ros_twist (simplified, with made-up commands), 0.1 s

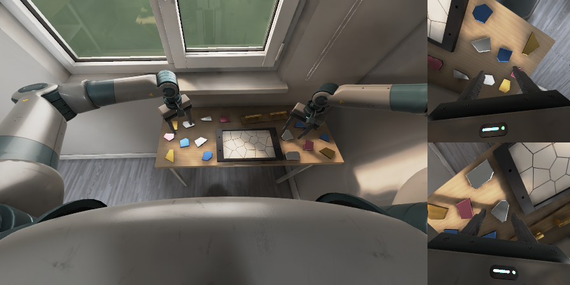R 515 -432 52, 0 0 -100, 63 77 0, 74. L 530 147 100, 0 0 -100, -59 81 0, 82. Base. Camera 120 -3 700, 47 -1 -88, -2 -100 0

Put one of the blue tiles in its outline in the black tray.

right_twist: {linear: {x: -0.002, y: 0.002, z: -0.014}, angular: {x: 0.00, y: 0.00, z: 0.00}}
right_gripper: {position: 0.074}
left_twist: {linear: {x: -0.111, y: 0.013, z: -0.121}, angular: {x: 0.06, y: 0.08, z: 0.91}}
left_gripper: {position: 0.082}
cmd_vel: {linear: {x: 0.000, y: 0.000}, angular: {z: 0.00}}
